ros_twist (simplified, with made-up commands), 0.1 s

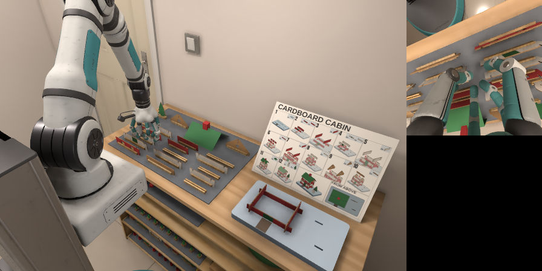R 488 220 899, 0 -2 -100, 98 19 0, 20, tips 0 -17 147, 41 -13 147, 11 15 146, -11 15 147, -41 -13 147. Base. Camera -161 -499 1577, 67 45 -59, 55 -84 -1

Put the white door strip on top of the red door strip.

twist: {linear: {x: 0.005, y: 0.241, z: -0.038}, angular: {x: 0.02, y: -0.01, z: -0.61}}
gripper: {position: 0.020}
thumb: {thumb_x: 0.000, thumb_y: 0.000, thumb_z: 0.000}
index: {index_x: 0.000, index_y: 0.000, index_z: 0.000}
middle: {middle_x: 0.000, middle_y: 0.000, middle_z: 0.000}
ring: {ring_x: 0.000, ring_y: 0.000, ring_z: 0.000}
little: {little_x: 0.000, little_y: 0.000, little_z: 0.000}
cmd_vel: {linear: {x: 0.000, y: 0.000}, angular: {z: 0.00}}
